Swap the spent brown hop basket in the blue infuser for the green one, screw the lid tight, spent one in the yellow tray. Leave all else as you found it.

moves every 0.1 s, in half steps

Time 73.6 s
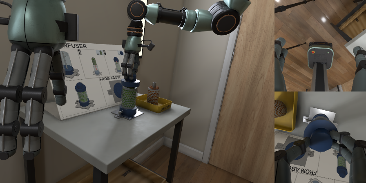C516 R498531431501600500456500410034t500474645i512525646m488526646e577470433 L473525310500600500487500599126t500575645i512426647m488426647e546439294

R498498498502618502500
R498500500500618502500
R498500500500618500500
R498498500500618500500
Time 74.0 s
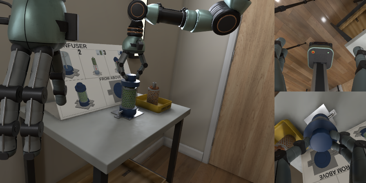C516 R498531430500600499404500474034t500474645i512525646m488526646e578470433 L473525310500600500487500599126t500575645i512426647m488426647e546439294

R498498502502620500500
R498500502502616500500
R500500502502620500500
R500498502500618500500
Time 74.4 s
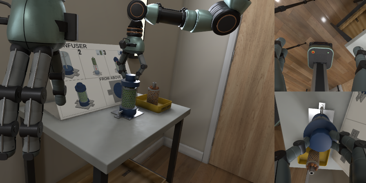C516 R498531430500600500417500556034t500474645i512525646m488526646e577471432 L473525310500600500487500599126t500575645i512426647m488426647e546439294

R500500502500616500500
R502500502500618500500
R502498502502620500500
R502498502502620500500
